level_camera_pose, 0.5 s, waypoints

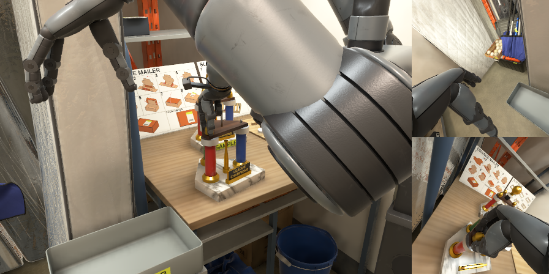R -1 313 834, 1 100 1, -22 0 97, 23, tips 17 26 124, 25 67 125, 6 65 125, -14 43 57. L -174 101 454, 1 100 1, 99 -1 15, 96, tips 17 13 122, 29 -106 123, 6 -107 125, -18 -107 121. Base. Camera 509, -1 38 93, 100 3 0
R500578458501600501478500597023t500500500i500500500m500500500r500500500 L457525363501600501599499515096t500500500i500500500m500500500r500500500 B500500500

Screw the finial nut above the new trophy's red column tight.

R500578458500600501409499541032t500496500i500503500m500506500r500497509 L457525363500600501599499515096
